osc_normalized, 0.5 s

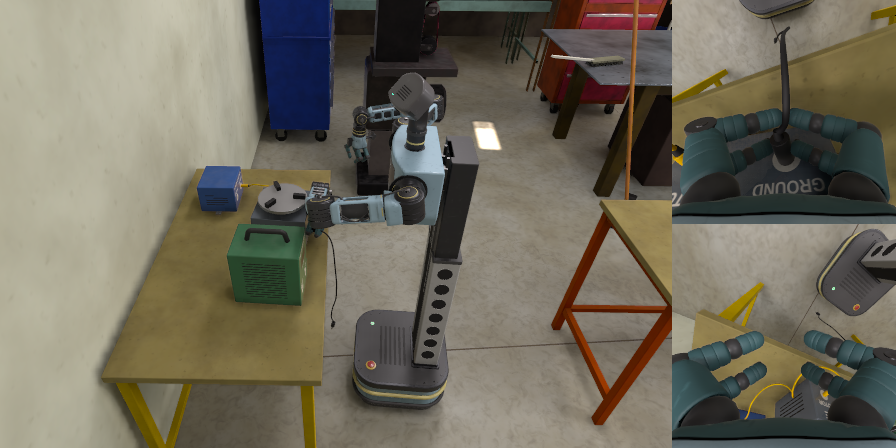R 262 -449 158, 6 4 -100, -55 84 0, 34, tips 19 -25 109, 19 25 110, -19 25 109, -19 -26 110. L 400 -68 33, 9 -2 -100, 25 97 1, 1, tips 19 9 107, 19 -8 106, -19 -17 109, -19 14 107. Base. Camera 199 1383 1268, 6 -78 -63, -100 -9 1

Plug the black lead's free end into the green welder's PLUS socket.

[-0.002, 0.000, 0.001, 0.000, 0.000, 0.000, 0.39, 0.000, 0.000, 0.000, 0.000, 0.000, 0.000, 0.000, 0.000, 0.000, 0.000, 0.000, 0.000, 0.003, 0.000, -0.001, 0.000, 0.000, 0.000, 0.41, 0.000, 0.073, 0.017, 0.000, -0.080, 0.025, 0.000, -0.069, 0.024, 0.000, 0.073, 0.024, 0.000, 0.000, 0.000]
